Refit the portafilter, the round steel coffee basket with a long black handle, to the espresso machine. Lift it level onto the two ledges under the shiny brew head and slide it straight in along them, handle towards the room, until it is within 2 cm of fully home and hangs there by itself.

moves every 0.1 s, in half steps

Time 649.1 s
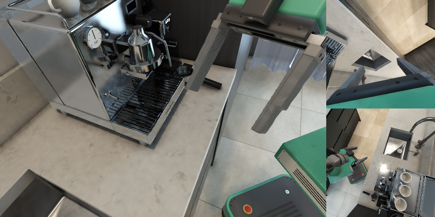C548 R516552296452575455559489420110e626521313

hold
R502504514495508495500
R503510534486522486500
R504520562474540476500
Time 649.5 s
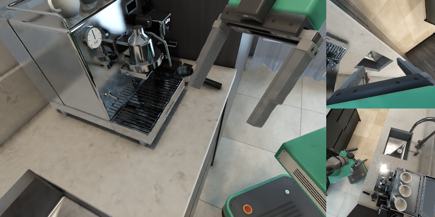C548 R516553299452575455553483417110e625520313

R506532586462558468500
R508542600456568465500
R509546604454572465500
R508546600454572467500
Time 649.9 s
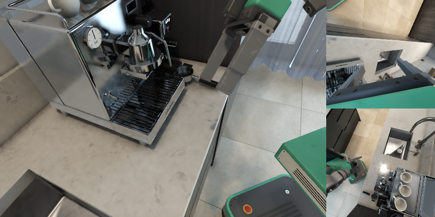C548 R518561320448573455499447415110e624519316

R509546596454572469500
R509548594454574469500
R509548592453574471500
R508550588453572475500
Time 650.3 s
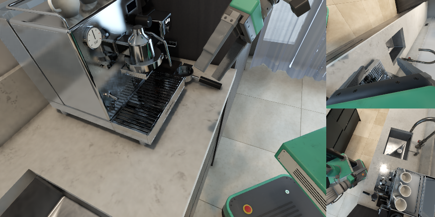C548 R520571339441569459450429451110e624519318

R508550586454572477500
R509550582454572479500
R509548580452572481500
R508548578453570483500
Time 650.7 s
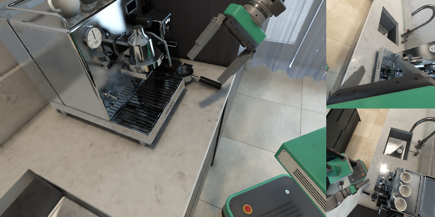C548 R522581356432566468429430507110e624520319

R508548576453570485500
R510548571455570485500
R511546569455572487500
R511546567456572489500
